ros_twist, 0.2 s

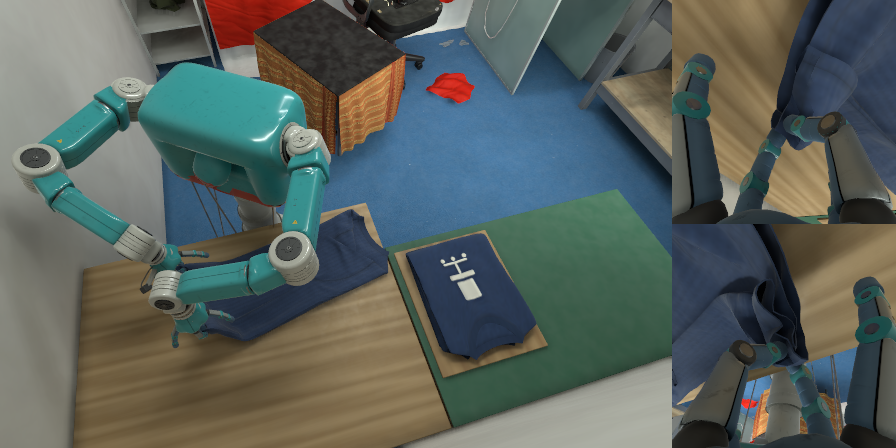R 388 7 125, -18 10 -98, -66 -75 4, 0, tips 0 -5 121, 75 0 122, 0 7 125, -76 0 122. L 525 159 126, 12 15 -98, -67 -71 -20, 0, tips 0 9 121, 75 0 122, 0 -4 124, -75 0 122. Base. Camera 643 575 1132, -47 -18 -86, -35 94 0

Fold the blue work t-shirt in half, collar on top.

right_twist: {linear: {x: -0.072, y: 0.048, z: 0.082}, angular: {x: 0.13, y: 0.15, z: -0.04}}
right_gripper: {position: 0.000}
right_thumb: {thumb_x: 0.000, thumb_y: 0.000, thumb_z: 0.000}
right_index: {index_x: 0.000, index_y: 0.000, index_z: 0.000}
right_middle: {middle_x: 0.000, middle_y: 0.000, middle_z: 0.000}
right_ring: {ring_x: 0.000, ring_y: 0.000, ring_z: 0.000}
left_twist: {linear: {x: -0.053, y: 0.063, z: 0.082}, angular: {x: 0.07, y: -0.18, z: -0.01}}
left_gripper: {position: 0.000}
left_thumb: {thumb_x: 0.000, thumb_y: 0.000, thumb_z: 0.000}
left_index: {index_x: 0.000, index_y: 0.000, index_z: 0.000}
left_middle: {middle_x: 0.000, middle_y: 0.000, middle_z: 0.000}
left_ring: {ring_x: 0.000, ring_y: 0.000, ring_z: 0.000}
cmd_vel: {linear: {x: 0.000, y: 0.000}, angular: {z: 0.00}}
